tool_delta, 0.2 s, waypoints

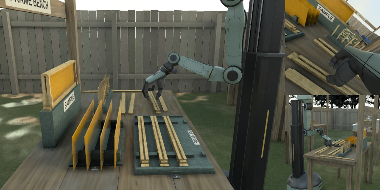R 63 394 1440, -2 100 -1, -100 -2 -8, 33, tips 19 30 149, 31 82 150, 8 82 150, -13 48 80. Base. Camera 440, 0 26 97, 100 0 0

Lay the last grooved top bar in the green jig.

R453491502501499500501t500499500i500500500m500500500r500500500 B500500500
